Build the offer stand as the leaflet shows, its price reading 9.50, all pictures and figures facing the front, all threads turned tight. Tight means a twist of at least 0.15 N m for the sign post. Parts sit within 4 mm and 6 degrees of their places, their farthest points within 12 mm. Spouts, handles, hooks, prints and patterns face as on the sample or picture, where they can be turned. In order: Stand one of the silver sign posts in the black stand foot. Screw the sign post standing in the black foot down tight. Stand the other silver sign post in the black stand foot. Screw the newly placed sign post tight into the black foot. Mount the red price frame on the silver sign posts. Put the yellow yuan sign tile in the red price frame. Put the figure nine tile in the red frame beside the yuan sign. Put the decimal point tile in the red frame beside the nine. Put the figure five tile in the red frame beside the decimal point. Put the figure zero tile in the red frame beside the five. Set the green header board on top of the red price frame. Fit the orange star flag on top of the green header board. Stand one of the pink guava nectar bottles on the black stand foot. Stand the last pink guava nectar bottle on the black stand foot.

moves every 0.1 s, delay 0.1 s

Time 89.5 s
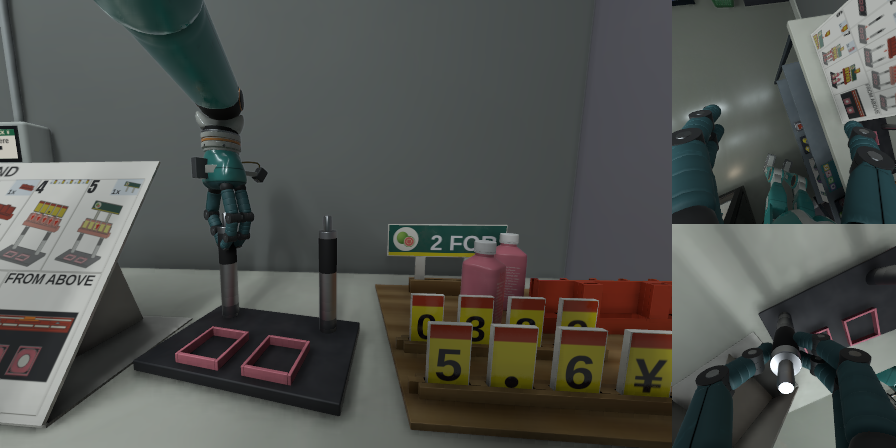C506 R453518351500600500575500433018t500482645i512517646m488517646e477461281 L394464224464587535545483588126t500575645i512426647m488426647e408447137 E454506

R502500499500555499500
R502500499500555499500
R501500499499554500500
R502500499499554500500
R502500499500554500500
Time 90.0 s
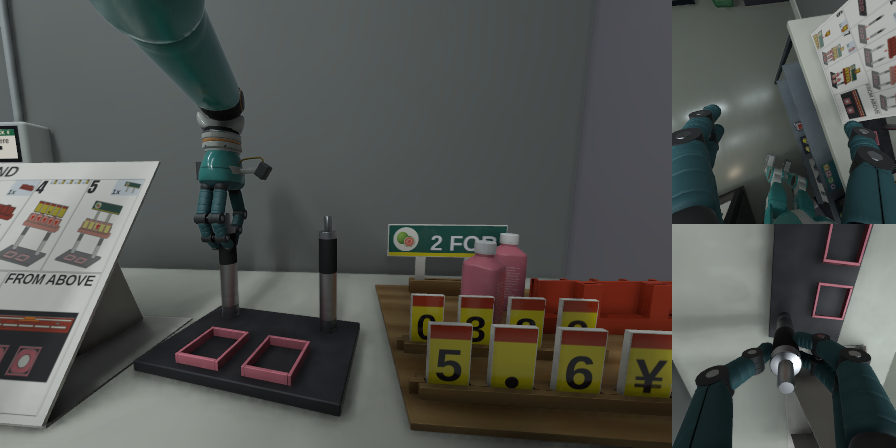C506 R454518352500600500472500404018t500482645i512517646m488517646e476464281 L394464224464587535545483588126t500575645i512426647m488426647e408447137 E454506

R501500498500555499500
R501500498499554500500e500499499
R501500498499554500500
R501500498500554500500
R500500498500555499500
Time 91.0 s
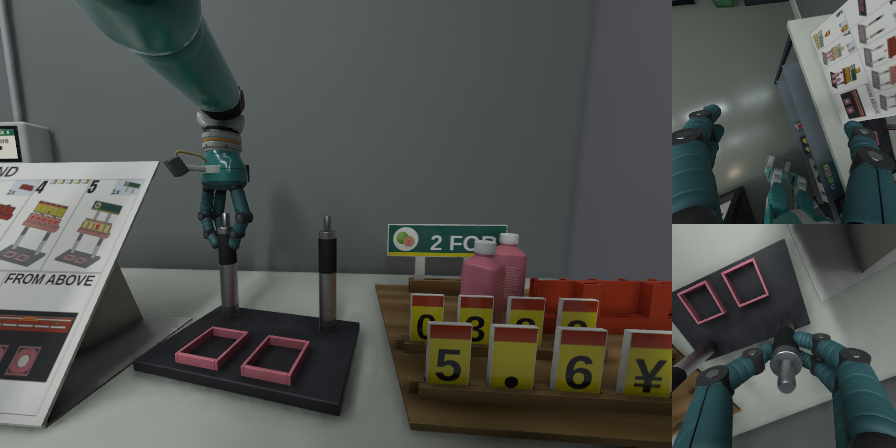C506 R454518351500600500424500565018t500482645i512518646m488517646e476466280 L394464224464587535545483588126t500575645i512426647m488426647e408447137 E454506

hold
hold
R500500499500499500500t500509497i500494498m500493498
R500499499500498500500t500501500i500499500m500499500
R500500499500497500500t500498500i500501500m500501500
R500500499500494500500t500497500i500502500m500502500
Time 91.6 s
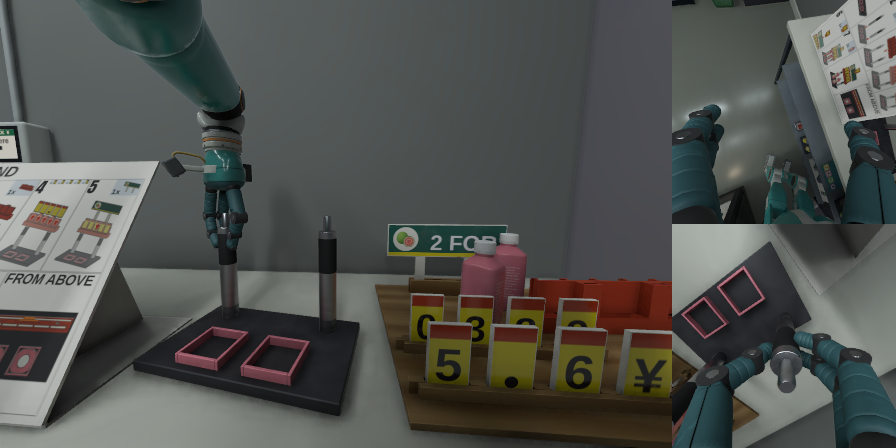C506 R454518351500600500426500567020t500482645i512519646m488518647e476466280 L394464224464587535545483588126t500575645i512426647m488426647e408447137 E454506

R500500500500477500500t500496500i500503500m500503500
R500500500500459500500m500503500e500495500
R500500500500449500500t500498500i500502500
R500499501500446500500
R500499501500445501500t500499500m500502500
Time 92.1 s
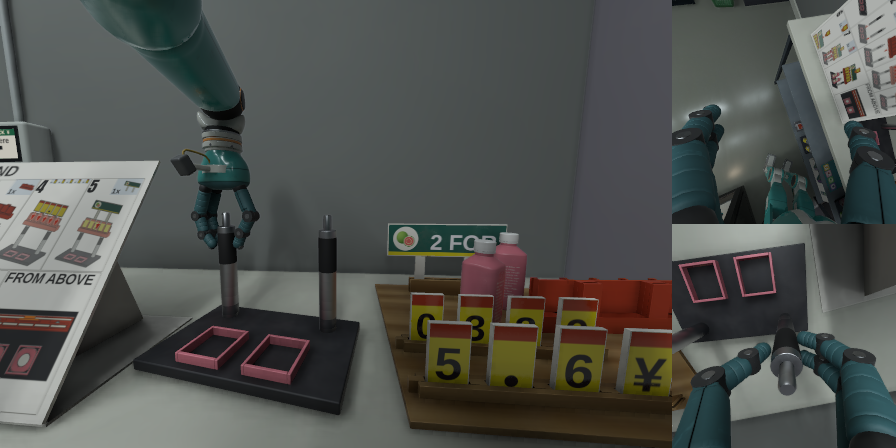C506 R454518351500600500402500520028t500477645i512522647m488522647e476465280 L394464224464587535545483588126t500575645i512426647m488426647e407447137 E454506

R500500501500445501500i500501500
R500500500500444500500t500499500
R499500500500444500500t500499500e501495500
R499500500500445500500
R500500501501445500500
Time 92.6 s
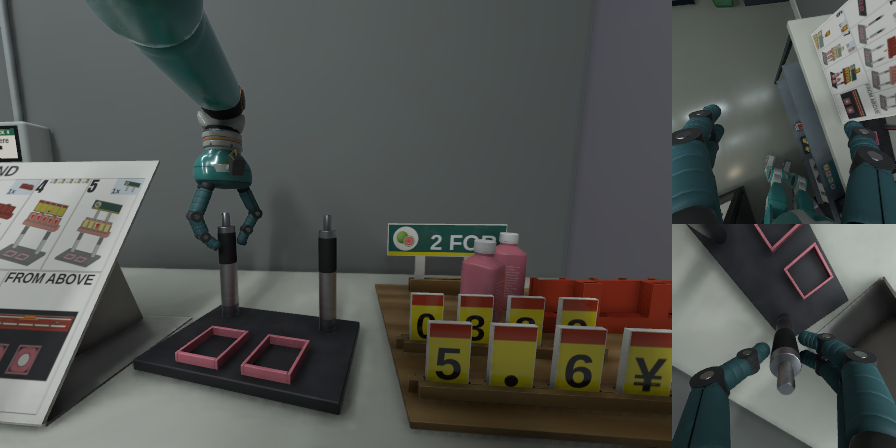C506 R454517351500600499433500426030t500476645i512523647m488523647e476463281 L394464224464587535545483588126t500575645i512426647m488426647e407447137 E454506

R500500501500445501500
R499500500500445501500
R499500500500445500500e501495500
R499500500500445500500
R499500500500445500500
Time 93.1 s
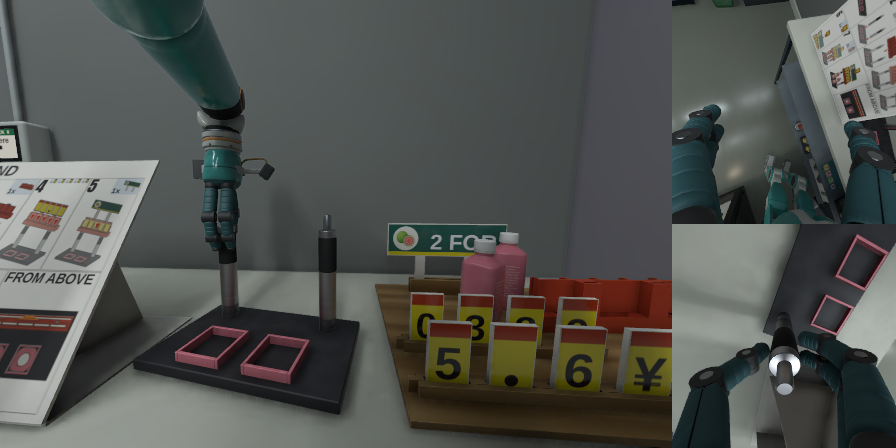C506 R453517351500600500530500404031t500476645i512523647m488524647e476462281 L394464224464587535545483588126t500575645i512426647m488426647e407447137 E454506

R500500499500445501500
R500500499500444501500
R500500499501445500500
R500500499501445500500e501494499
R500500499500446500500
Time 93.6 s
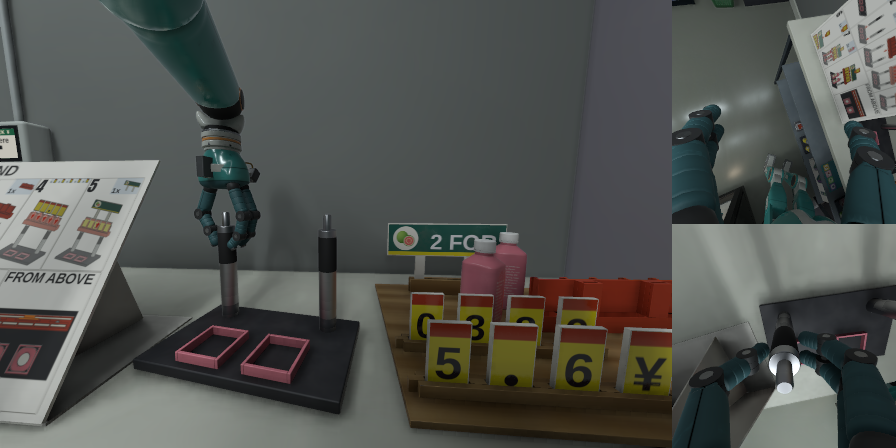C506 R453517351500600500599500487031t500476645i512523647m488524647e476459280 L394464224464587535545483588126t500575645i512426647m488426647e407447137 E454506

R500499500500445501500
R500501499500444500500
R500500500500445500500
R500500500500445500500
R501499500500446501500e502492500
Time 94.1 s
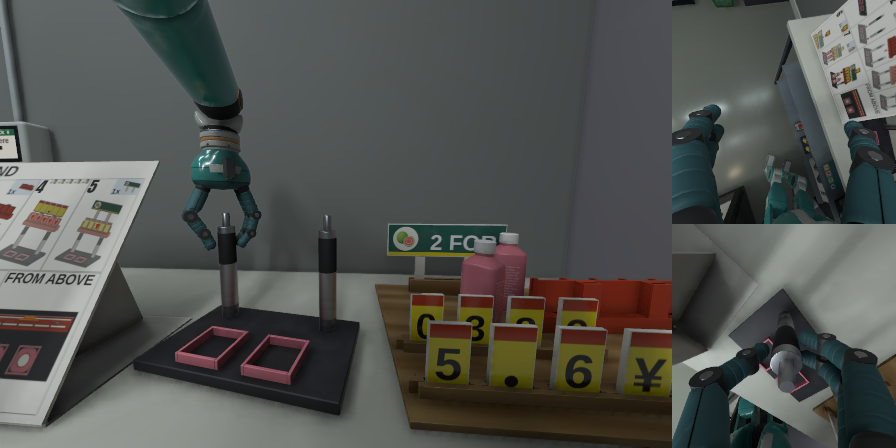C506 R453518351500600500569500573031t500476645i512523647m488524647e477458281 L394464224464587535545483588126t500575645i512426647m488426647e407447137 E454506

R501499500500449501500
R501500500500468500500
hold
R499500500500498500500
hold
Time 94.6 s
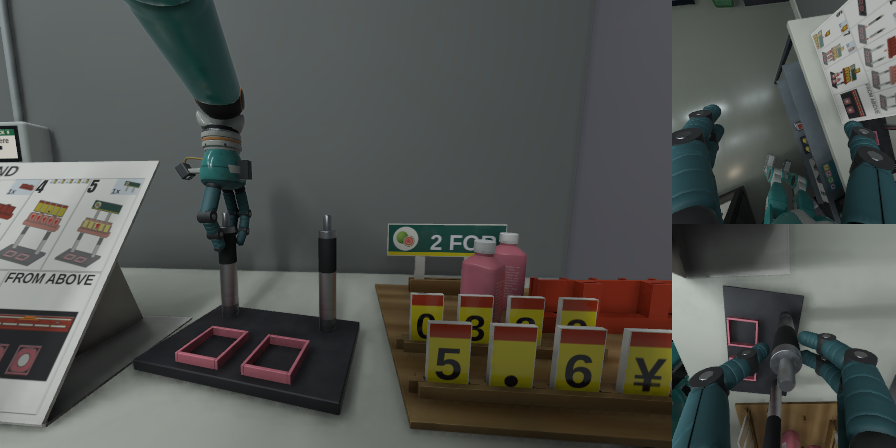C506 R454517351500600500506500600031t500476645i512523647m488524647e478456281 L394464224464587535545483588126t500575645i512426647m488426647e407447137 E454506

hold
R500500500500501500500t500504500i500496500m500495500
R500500500500502500500t500505500i500495500
R500500500500503500500i500495500m500494500
R500500499500503500500t500505500i500495500m500494500
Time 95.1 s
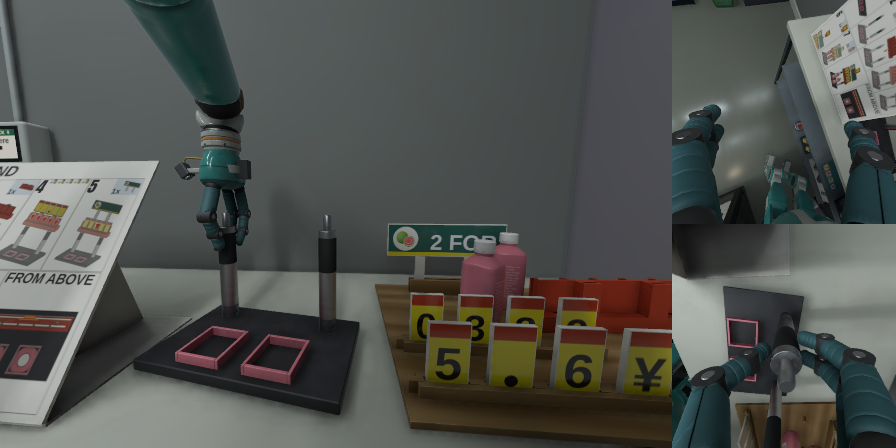C506 R453517351500600500508500600024t500479645i512520647m488520647e478456281 L394464224464587535545483588126t500575645i512426647m488426647e407447137 E454506

R500500499500502500500t500502500i500499500m500497500
R500500500500502500500t500506498i500495498m500495498
R500500500500502500500t500511495i500490496m500490496
R500500500500506500500t500516493i500486495m500486494
R500500500500524500500
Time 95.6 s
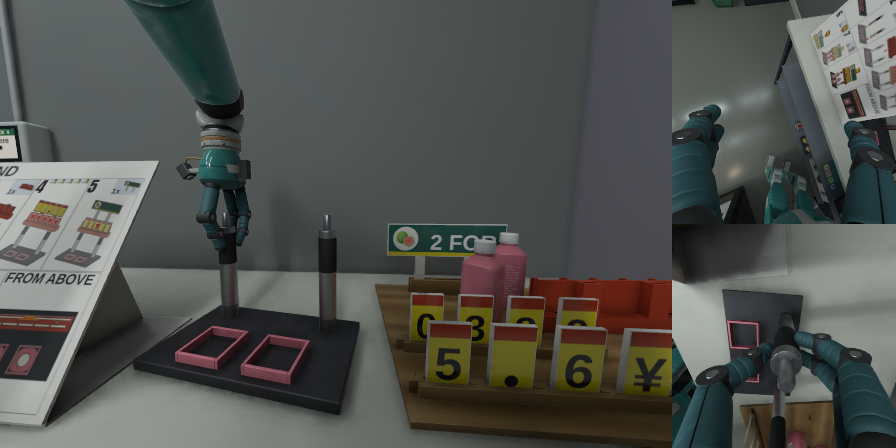C506 R453517351500600500512500599020t500481645i512518646m488518647e477456281 L394464224464587535545483588126t500575645i512426647m488426647e407447137 E454506

R500500500500544500500t500516494m500486495
R500500500500552500500
R500500500500554499500
R500500500499555499500
R500500500499555500500
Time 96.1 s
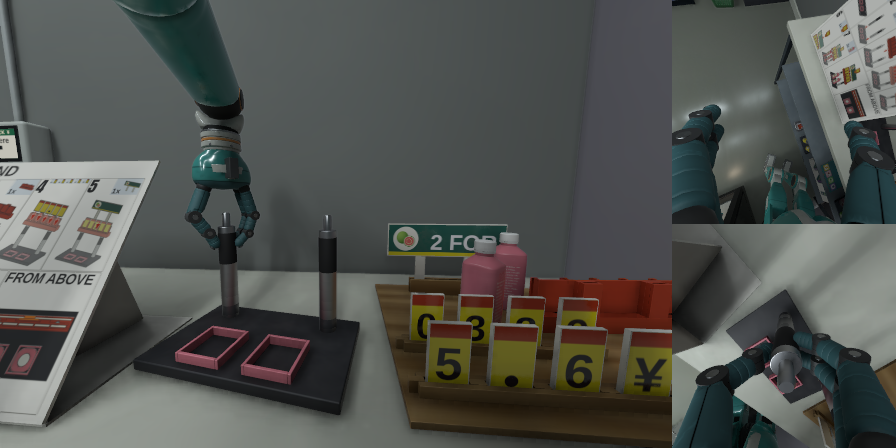C506 R453518351500600500583500556019t500482645i512518646m488517646e477459281 L394464224464587535545483588126t500575645i512426647m488426647e408447137 E454506

R501500500500554500500e500501500
R501500500500555499500
R501500500500555499500
R501500500500555500500
R501500500500555500500
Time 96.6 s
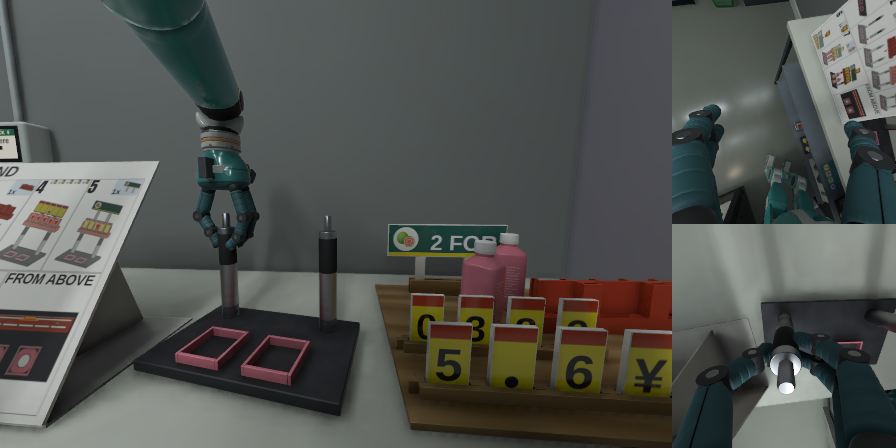C506 R453518351500600500595500469018t500482645i512517646m488517646e477460281 L394464224464587535545483588126t500575645i512426647m488426647e408447137 E454506

R501500500500555499500
R501500500499554499500
R501500499499554500500
R501500499500554500500
R501500499500554500500e500500499
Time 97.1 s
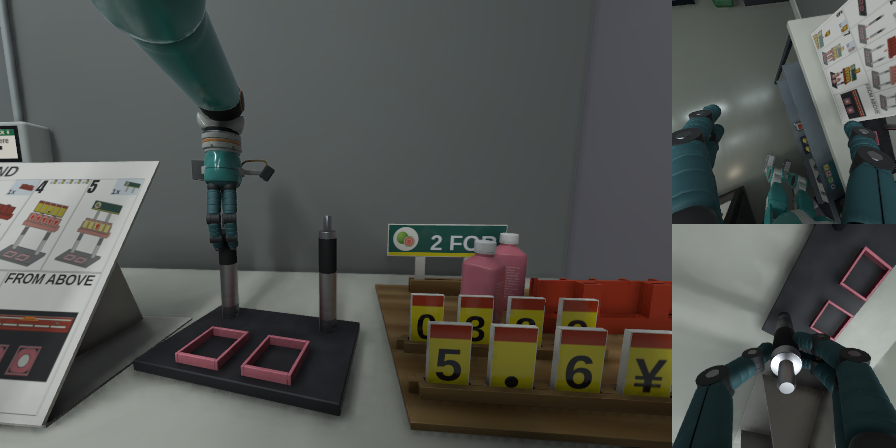C506 R453518352500600500512500401018t500482645i512517646m488517646e476463281 L394464224464587535545483588126t500575645i512426647m488426647e408447137 E454506

R501500499499554500500
R501500499499554500500
R501500499500554499500
R501500498500554499500
R501500498499555500500
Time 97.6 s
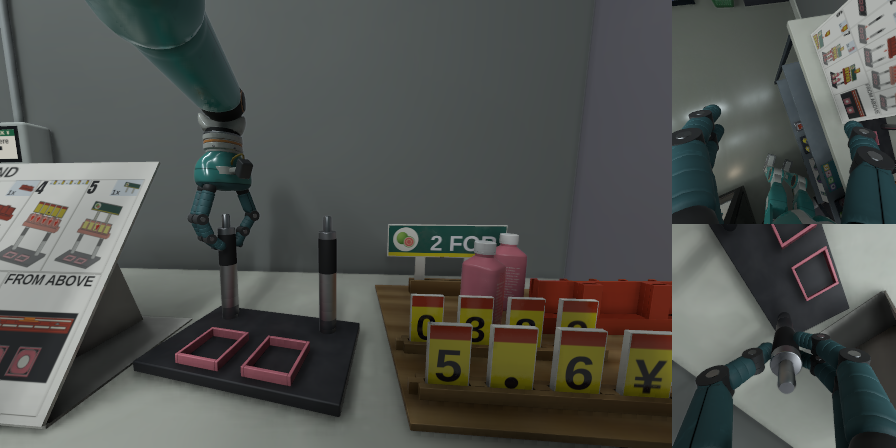C506 R454518352500600500428500430019t500482645i512517646m488517646e476464281 L394464224464587535545483588126t500575645i512426647m488426647e408447136 E454506

R501500498499555500500
R500500498500555500500
R500500498500554500500e499499498
R500500498500554500500
R500500499500551500500
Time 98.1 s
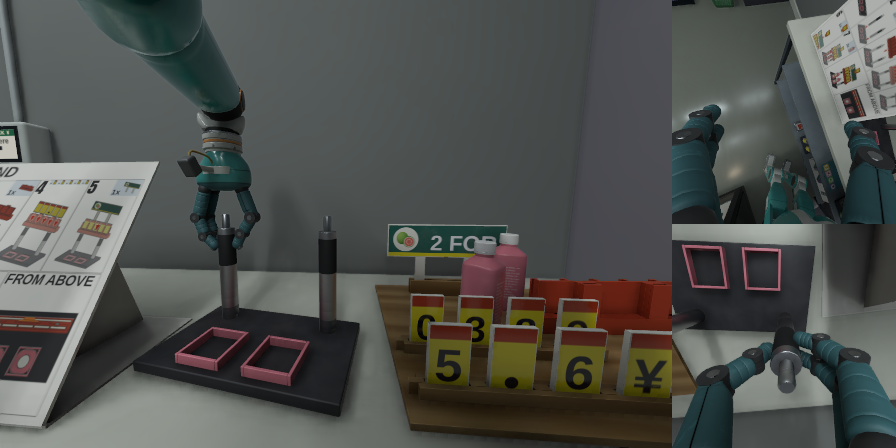C506 R454518351500600500403500525018t500482645i512517646m488517647e476465280 L394464224464587535545483588126t500575645i512426647m488426647e408447137 E454506

R500500499500531500500
R500500499499511500500
hold
R500500499500500500500
Rt500512495i500490497m500490497
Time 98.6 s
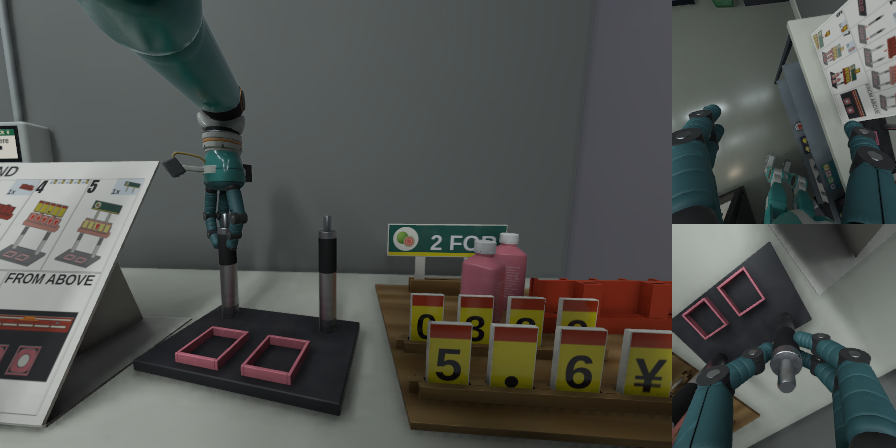C506 R454518351500600499427500568018t500482645i512518646m488517647e476466280 L394464224464587535545483588126t500575645i512426647m488426647e408447137 E454506

R500500499500499500500t500504499i500497499m500497499
R500500500500497500500t500499500i500501500m500501500
R500500500500497500500t500498500i500502500m500502500
R500500500500494500500t500497500i500503500m500503500
R500500500500477500500t500496500i500504500m500504500
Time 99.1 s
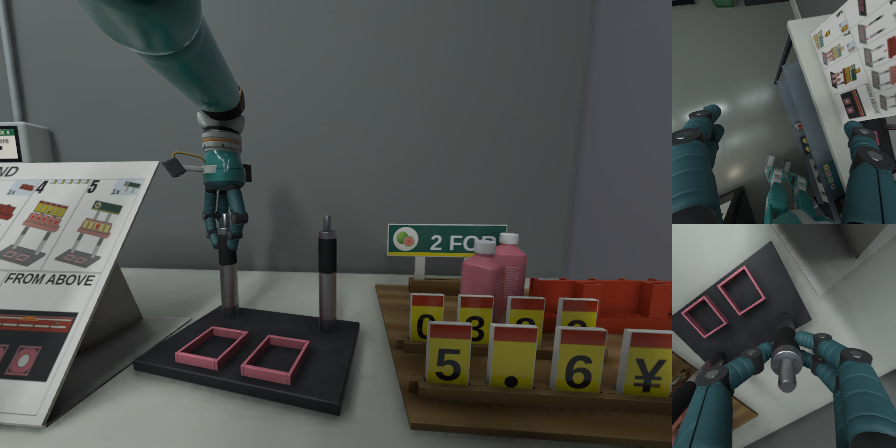C506 R454518351500600500425500566022t500481645i512520647m488519647e476466280 L394464224464587535545483588126t500575645i512426647m488426647e407447137 E454506

R500500500500458500500
R500500500500448500500i500502500
R500500501500445501500e501495500
R500500501500443501500t500499500
R500499501500443500500t500499500
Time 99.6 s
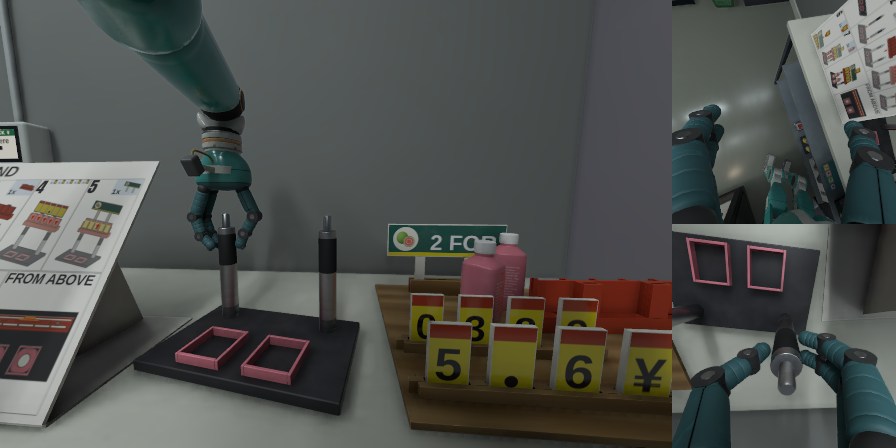C506 R454518351500600500401500487030t500477645i512523647m488523647e476464280 L394464224464587535545483588126t500575645i512426647m488426647e408447137 E454506

R500500501500443500500
R500500501500444500500
R499500500500444501500e501495500
R499500500500444501500
R500500500501444500500
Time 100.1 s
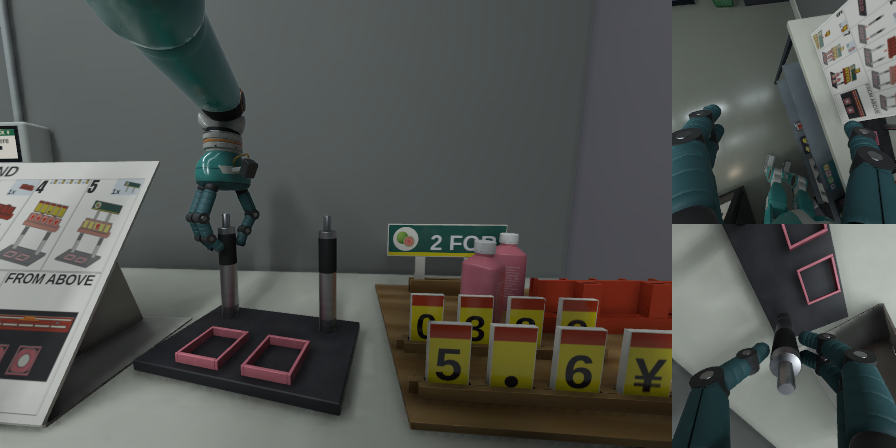C506 R454518351500600499454499411031t500476645i512523647m488523647e476464281 L394464224464587535545483588126t500575645i512426647m488426647e408447137 E454506

R499500500501444500500
R499500500500443500500
R499500500500443500500e501494501
R500500500500444501500
R500499500500444501500
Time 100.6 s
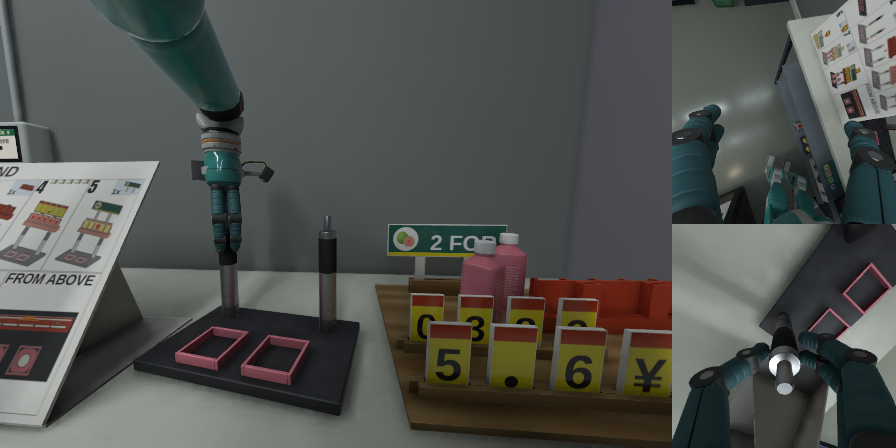C506 R453518351501600500555499417031t500476645i512523647m488523647e476462281 L394464224464587535545483588126t500575645i512426647m488426647e408447137 E454506

R500500499500443500500
R499500499500447500500
R499500499500467500500
R500500500500489500500
hold
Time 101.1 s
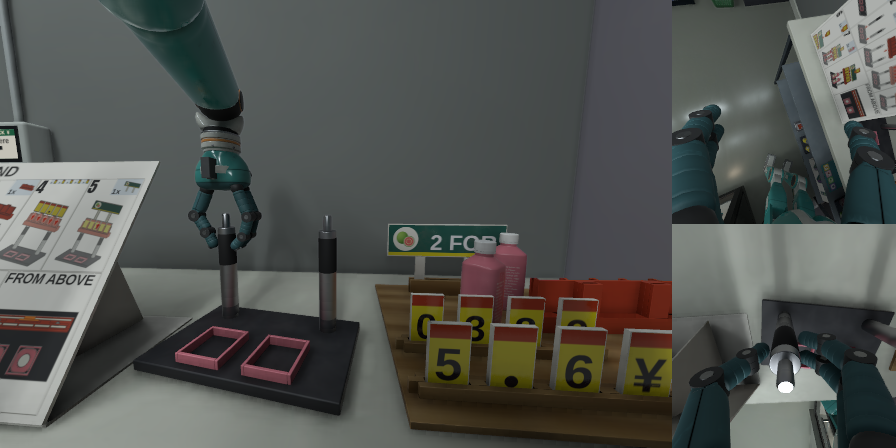C506 R453518351500600500600500494031t500476645i512523647m488523647e477460281 L394464224464587535545483588126t500575645i512426647m488426647e408447137 E454506

hold
Rt500505500i500495500m500494500
R500500500500502500500
Rt500505500i500495500m500494500
R500500500500502500500t500501500i500494500m500494500
R500500500500503500500i500497500m500494500
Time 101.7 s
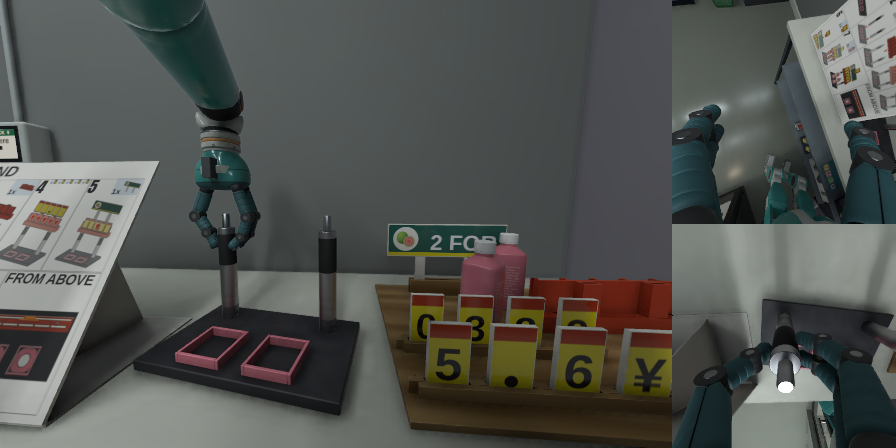C506 R453518351500600500600500492022t500479646i512519647m488518647e477460281 L394464224464587535545483588126t500575645i512426647m488426647e408447137 E454506

R500500500500503500500t500505499i500497499m500496499
R500500500500502500500t500512496i500493497m500492497
R500500500500506500500t500518493i500488495m500488494
R500500500500525500500t500518492i500487495m500487494
R500500500500544500500t500518492i500487495m500486494
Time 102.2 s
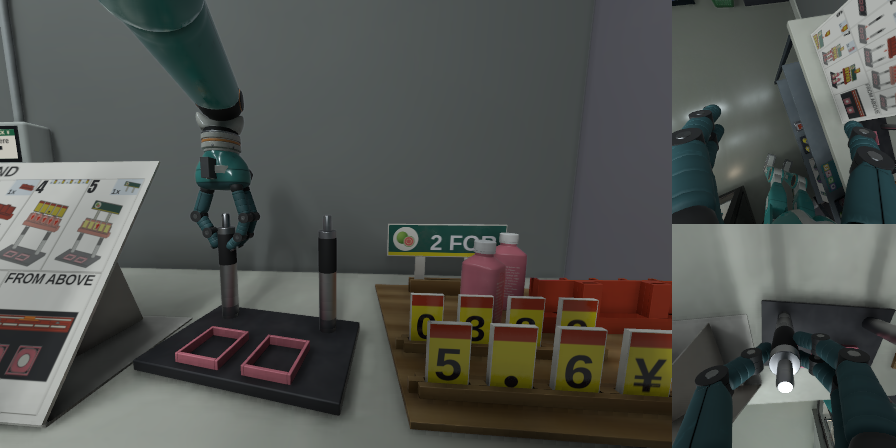C506 R453518351500600500599500486019t500481645i512517647m488516647e477461281 L394464224464587535545483588126t500575645i512426647m488426647e408447137 E454506

R501500500500553500500t500518493
R501500500500556500500e500500500
R501500501500556499500
R501500500500556499500
R501500500500555500500
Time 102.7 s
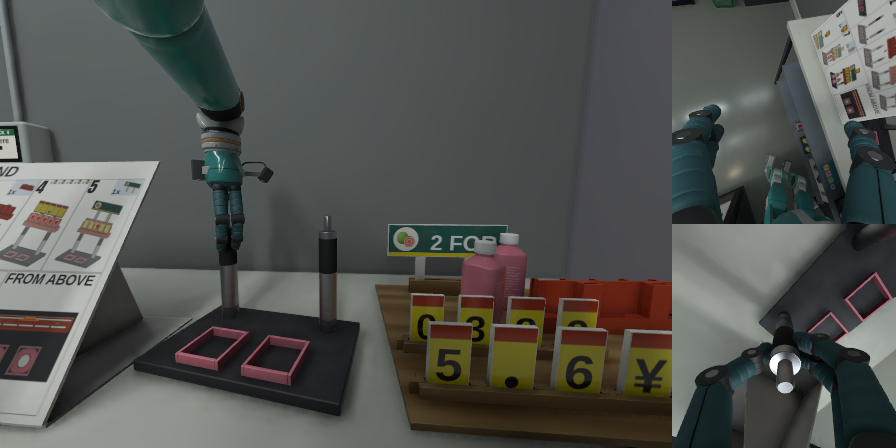C506 R453518351500600500537500407018t500481645i512517646m488516647e476463281 L394464224464587535545483588126t500575645i512426647m488426647e408447137 E454506

R502500500500556500500
R502500500499555500500
R502500499499555500500
R502500499500556499500
R502500499500553499500
